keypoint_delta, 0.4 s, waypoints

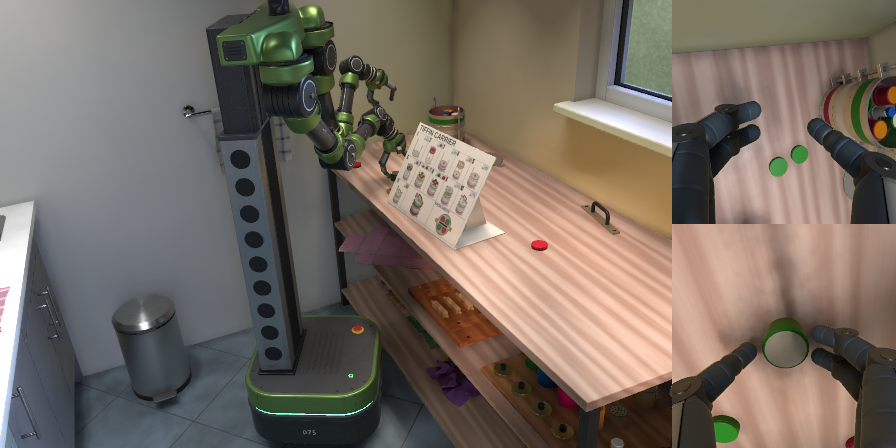R 142 949 2256, 0 100 -1, -97 0 -24, 48, tips 0 -33 146, 12 32 146, -12 32 147. L 127 751 2537, 24 87 44, 96 -29 5, 41, tips 0 30 145, 12 -28 146, -12 -28 146. Base. Camera 1762, -4 45 89, 100 9 0

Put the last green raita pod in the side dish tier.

R500500500488500497511501503t500507500i500495500m500495500 L500500500t500499500i500500500m500500500 B500500500
